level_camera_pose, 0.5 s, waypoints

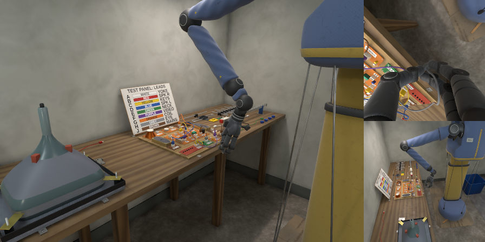R 215 470 1084, -28 93 22, 4 24 -97, 0, tips 0 -11 174, 15 18 179, -15 -1 173. Base. Camera 1232, 0 29 96, 100 0 0
R554618521472593522504524403000t500500500i500500500m500500500 B500500500

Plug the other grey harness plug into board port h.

R548594537484597517457509410000t500522488i500475489m500490495
